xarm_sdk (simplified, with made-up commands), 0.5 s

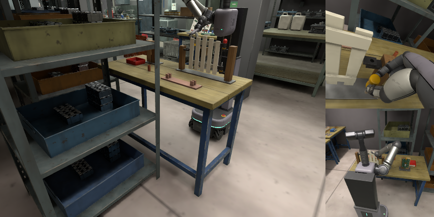R 478 -11 1016, 21 37 -91, 87 -50 0, 5, tips 13 25 104, 14 50 105, 5 37 53, -8 35 48. Base. Camera 1838 916 1273, -65 -60 -46, -68 73 1
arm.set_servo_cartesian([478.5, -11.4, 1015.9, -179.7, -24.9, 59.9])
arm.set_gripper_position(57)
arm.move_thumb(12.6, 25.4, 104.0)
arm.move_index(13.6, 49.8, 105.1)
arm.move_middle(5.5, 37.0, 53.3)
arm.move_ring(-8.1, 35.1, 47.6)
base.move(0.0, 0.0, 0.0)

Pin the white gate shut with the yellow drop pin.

arm.set_servo_cartesian([546.9, -26.4, 1054.7, -179.7, -24.9, 59.9])
arm.set_gripper_position(0)
arm.move_thumb(14.6, 36.4, 101.0)
arm.move_index(15.2, 38.9, 101.3)
arm.move_middle(5.5, 38.0, 52.4)
arm.move_ring(-8.1, 36.0, 46.7)
